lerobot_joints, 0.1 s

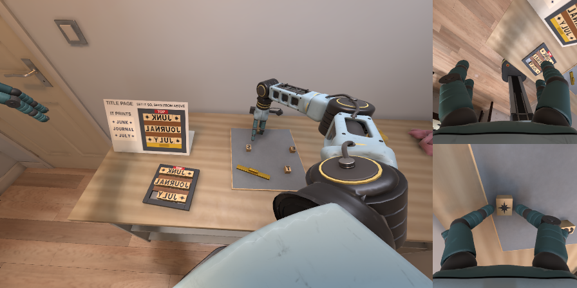R joints 53 71 -65 66 84 -76 -140, 459 -552 39, 0 0 -100, -68 73 0, 32, tips 19 -24 131, 19 24 131, -19 94 113, -19 -94 113. L joints 128 18 -122 56 -51 97 -60, 564 169 381, 0 0 -100, 0 -100 0, 112, tips 19 66 131, 19 -66 131, -19 -66 131, -19 66 131. Torso joints 706. Base. Head -36 50. Camera 116 -47 601, 52 -38 -77, -59 -81 0
{"right_j1.pos": 53.4, "right_j2.pos": 71.0, "right_j3.pos": -65.1, "right_j4.pos": 65.6, "right_j5.pos": 83.9, "right_j6.pos": -76.3, "right_j7.pos": -140.0, "right_grip.pos": 29, "right_thumb_x.pos": 18.6, "right_thumb_y.pos": -24.4, "right_thumb_z.pos": 130.9, "right_index_x.pos": 18.6, "right_index_y.pos": 24.1, "right_index_z.pos": 130.9, "right_middle_x.pos": -18.6, "right_middle_y.pos": 94.0, "right_middle_z.pos": 113.5, "right_ring_x.pos": -18.6, "right_ring_y.pos": -94.0, "right_ring_z.pos": 113.5, "left_j1.pos": 128.4, "left_j2.pos": 18.2, "left_j3.pos": -122.2, "left_j4.pos": 55.8, "left_j5.pos": -50.6, "left_j6.pos": 97.0, "left_j7.pos": -60.5, "left_grip.pos": 100, "left_thumb_x.pos": 18.6, "left_thumb_y.pos": 66.1, "left_thumb_z.pos": 131.0, "left_index_x.pos": 18.6, "left_index_y.pos": -66.1, "left_index_z.pos": 131.0, "left_middle_x.pos": -18.6, "left_middle_y.pos": -66.1, "left_middle_z.pos": 131.0, "left_ring_x.pos": -18.6, "left_ring_y.pos": 66.1, "left_ring_z.pos": 131.0, "t1.pos": 705.8, "forward.pos": 0.0, "left.pos": 0.0, "turn_left.pos": 0.0, "pan.pos": -36.0, "tilt.pos": 50.0}

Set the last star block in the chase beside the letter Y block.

{"right_j1.pos": 53.0, "right_j2.pos": 70.9, "right_j3.pos": -65.1, "right_j4.pos": 65.4, "right_j5.pos": 83.9, "right_j6.pos": -75.7, "right_j7.pos": -140.1, "right_grip.pos": 29, "right_thumb_x.pos": 18.6, "right_thumb_y.pos": -24.3, "right_thumb_z.pos": 130.9, "right_index_x.pos": 18.6, "right_index_y.pos": 24.2, "right_index_z.pos": 130.8, "right_middle_x.pos": -18.6, "right_middle_y.pos": 94.2, "right_middle_z.pos": 113.3, "right_ring_x.pos": -18.6, "right_ring_y.pos": -94.2, "right_ring_z.pos": 113.3, "left_j1.pos": 128.4, "left_j2.pos": 18.2, "left_j3.pos": -122.2, "left_j4.pos": 55.8, "left_j5.pos": -50.6, "left_j6.pos": 97.0, "left_j7.pos": -60.4, "left_grip.pos": 100, "left_thumb_x.pos": 18.6, "left_thumb_y.pos": 66.1, "left_thumb_z.pos": 131.0, "left_index_x.pos": 18.6, "left_index_y.pos": -66.1, "left_index_z.pos": 131.0, "left_middle_x.pos": -18.6, "left_middle_y.pos": -66.1, "left_middle_z.pos": 131.0, "left_ring_x.pos": -18.6, "left_ring_y.pos": 66.1, "left_ring_z.pos": 131.0, "t1.pos": 705.8, "forward.pos": 0.0, "left.pos": -0.1, "turn_left.pos": 0.0, "pan.pos": -36.0, "tilt.pos": 50.0}
